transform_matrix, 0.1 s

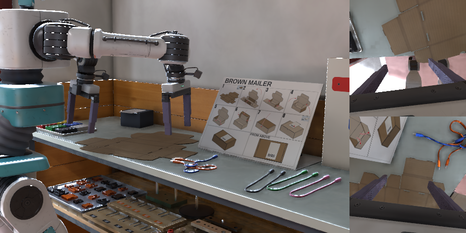R 531 -204 94, 7 0 -100, -96 -27 -7, 128. L 318 117 83, -7 14 -99, 5 -99 -14, 128. Base. Camera -577 -1350 393, 68 72 -16, 72 -69 0
right matrix: 0.271 -0.960 0.069 0.531 -0.962 -0.272 0.003 -0.204 0.016 -0.067 -0.998 0.094; gripper: 0.128
left matrix: 0.996 0.053 -0.074 0.318 0.063 -0.989 0.137 0.117 -0.066 -0.141 -0.988 0.083; gripper: 0.128
base: 0.000 0.000 0.000

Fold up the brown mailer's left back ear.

right matrix: 0.262 -0.961 0.094 0.538 -0.963 -0.266 -0.034 -0.202 0.058 -0.082 -0.995 0.096
left matrix: 0.996 0.053 -0.074 0.318 0.063 -0.989 0.136 0.117 -0.066 -0.140 -0.988 0.083
